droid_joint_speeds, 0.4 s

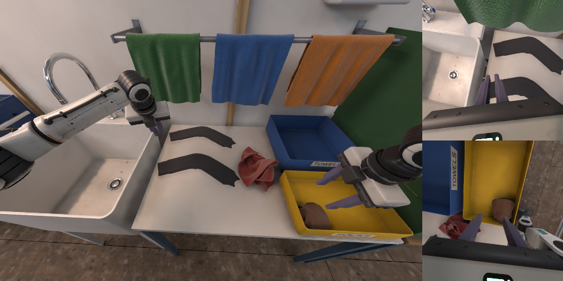R joints 81 89 -85 133 81 -81 138, 340 -356 937, 15 0 -99, -99 5 -15, 60. L joints 73 36 -67 91 56 -93 64, 597 221 963, 36 10 -93, 27 -96 0, 13. Torso joints 387. Base. Head 0 45. Camera 149 0 1359, 71 0 -71, 0 -100 0

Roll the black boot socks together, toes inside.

[0.01, 0.04, 0.01, 0.04, 0.00, 0.00, 0.00, 0.53, 0.00, 0.03, 0.01, 0.06, 0.00, -0.02, 0.03, 0.90, 0.000, 0.196, 0.000, 0.004, 0.00, 0.00]
